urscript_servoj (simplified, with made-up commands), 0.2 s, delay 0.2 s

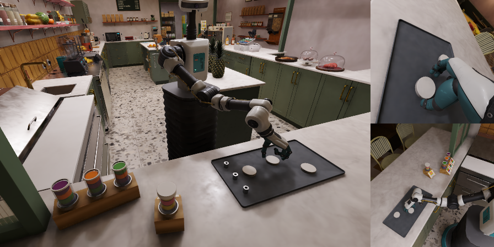R joints 52 -13 48 16 -72 -41, 657 -22 38, 0 1 -100, 66 75 1, 65, tips 15 7 125, 24 87 125, 6 87 125, -10 40 66, -21 39 60. Torso joints 429. Base. Camera 996 -711 580, -74 48 -48, 55 83 -2
servoj([0.9157, -0.2291, 0.8457, 0.2771, -1.2648, -0.7185])
rq_move(82)
set_thumb([0.015, 0.007, 0.125])
set_index([0.024, 0.087, 0.125])
set_middle([0.006, 0.087, 0.125])
set_ring([-0.010, 0.040, 0.066])
set_little([-0.021, 0.039, 0.060])
set_torso([0.429])
set_base([0.000, 0.000, 0.0000])

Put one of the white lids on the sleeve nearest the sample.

servoj([0.9155, -0.2267, 0.7807, 0.2786, -1.2031, -0.7403])
rq_move(73)
set_thumb([0.015, 0.005, 0.125])
set_index([0.024, 0.089, 0.125])
set_middle([0.006, 0.088, 0.125])
set_ring([-0.010, 0.041, 0.065])
set_base([0.000, 0.000, -0.0003])
